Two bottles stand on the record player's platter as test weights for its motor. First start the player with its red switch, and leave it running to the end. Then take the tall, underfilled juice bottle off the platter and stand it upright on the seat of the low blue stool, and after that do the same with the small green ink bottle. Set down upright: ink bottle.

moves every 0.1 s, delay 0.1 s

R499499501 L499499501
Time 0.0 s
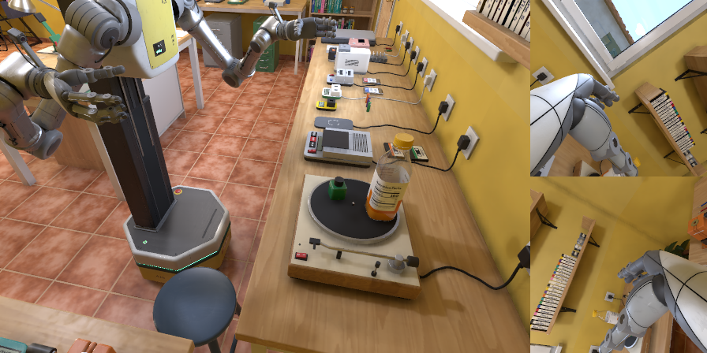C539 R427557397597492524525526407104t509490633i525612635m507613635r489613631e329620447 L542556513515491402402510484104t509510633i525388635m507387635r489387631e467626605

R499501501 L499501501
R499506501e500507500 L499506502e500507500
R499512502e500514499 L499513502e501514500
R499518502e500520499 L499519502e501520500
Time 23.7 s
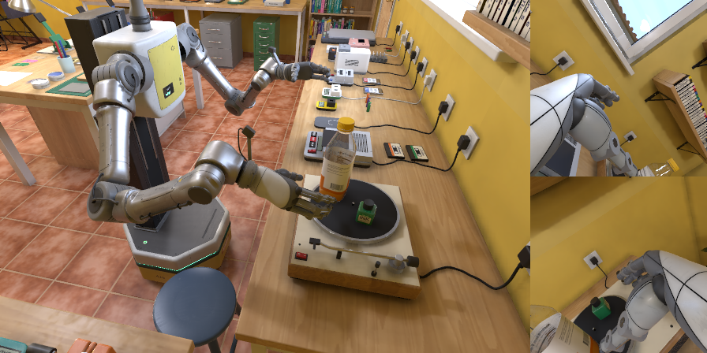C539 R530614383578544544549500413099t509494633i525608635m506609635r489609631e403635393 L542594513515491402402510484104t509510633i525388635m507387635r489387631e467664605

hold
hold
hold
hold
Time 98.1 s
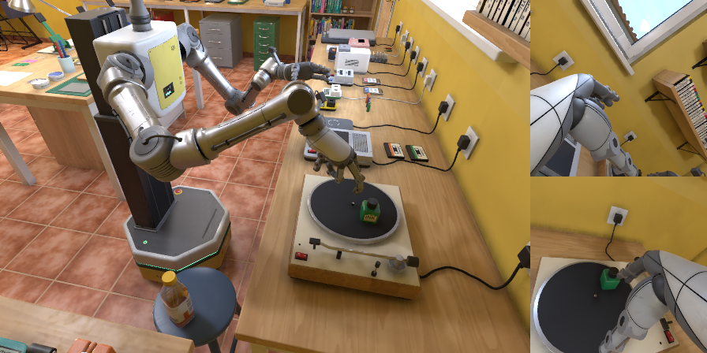C539 R549619402515598515571500430104t509490633i526611635m506613635r489543572e441596393 L542594513515491402402510484104t509510633i525388635m507387635r489387631e467664605

hold
hold
hold
hold
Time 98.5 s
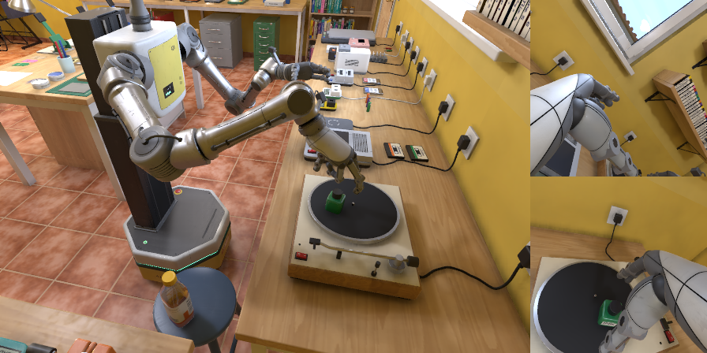C539 R549619402515598515571500430104t509490633i526611635m506613635r489543572e441596393 L542594513515491402402510484104t509510633i525388635m507387635r489387631e467664605

hold
hold
hold
hold
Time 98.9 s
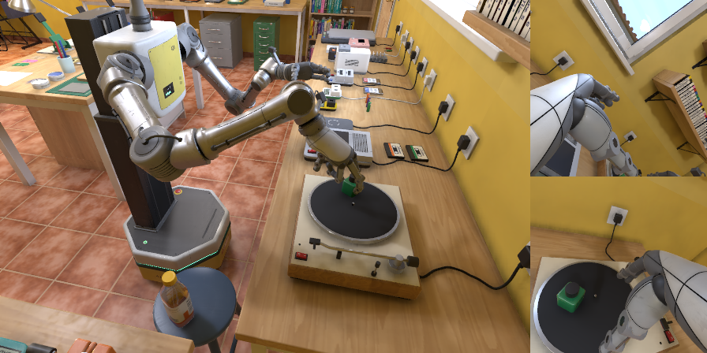C539 R549619402515598515571500430104t509490633i526611635m506613635r489543572e441596393 L542594513515491402402510484104t509510633i525388635m507387635r489387631e467664605

hold
hold
hold
hold
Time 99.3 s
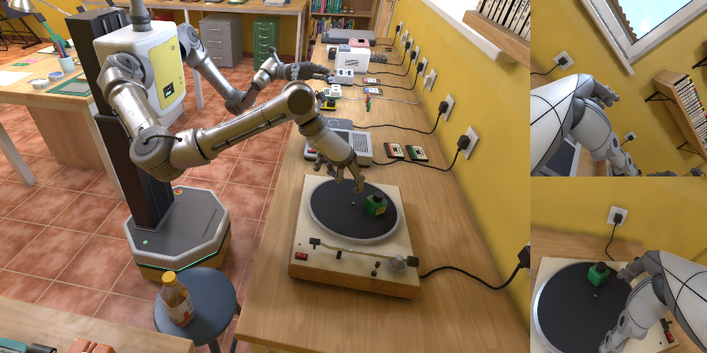C539 R549619402515598515571500430104t509490633i526611635m506613635r489543572e441596393 L542594513515491402402510484104t509510633i525388635m507387635r489387631e467664605

hold
hold
hold
hold
